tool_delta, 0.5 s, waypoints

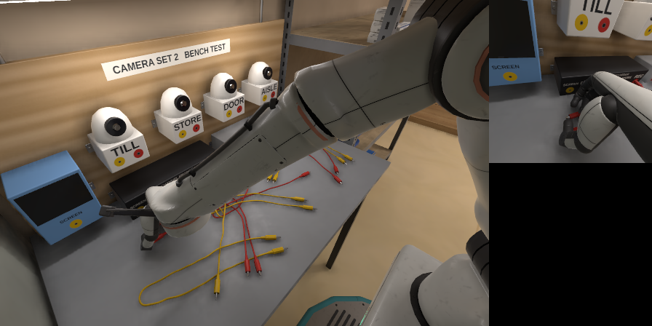R -262 533 370, -42 90 -9, -20 0 98, 18, tips 24 39 155, 24 95 157, 8 62 105, -14 57 94, -30 56 85. Base. Camera 1344, 0 63 78, 100 0 0

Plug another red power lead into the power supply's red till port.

R487507509500500500501t500500501i500500500m500500500r500500500l500500500 B500500500
